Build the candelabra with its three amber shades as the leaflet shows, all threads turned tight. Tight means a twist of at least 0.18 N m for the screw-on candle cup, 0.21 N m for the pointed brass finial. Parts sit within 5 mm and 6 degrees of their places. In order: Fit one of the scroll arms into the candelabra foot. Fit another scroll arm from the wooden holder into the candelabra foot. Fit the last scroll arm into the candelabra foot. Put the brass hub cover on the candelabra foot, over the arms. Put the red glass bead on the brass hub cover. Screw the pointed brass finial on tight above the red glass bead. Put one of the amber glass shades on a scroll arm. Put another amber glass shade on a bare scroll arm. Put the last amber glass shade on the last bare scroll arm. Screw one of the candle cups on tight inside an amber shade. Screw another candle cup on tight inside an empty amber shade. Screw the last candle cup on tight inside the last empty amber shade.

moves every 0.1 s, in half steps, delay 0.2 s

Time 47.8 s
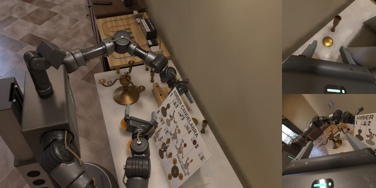C546 R498722441501507600591542496110e489758326 L565783493552570452432500427075e473713550

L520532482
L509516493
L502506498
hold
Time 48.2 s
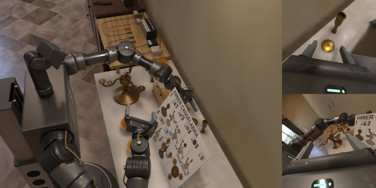C546 R499722440501507600591542496110e489758326 L571793488552570452432500427075e478721540

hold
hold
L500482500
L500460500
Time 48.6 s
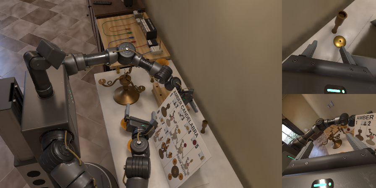C546 R498722441501507600591542496110e489758326 L571794487552570452432500427075e478722539

L500430500e497446510
L498414500
L500398500
L500396500
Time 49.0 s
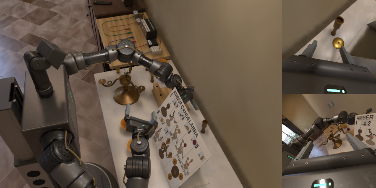C546 R499722441501507600591542496110e489758326 L571787487552570452432500426075e478717541

L500392500
L500392500
L498396498500504500500
L501404494500508500500
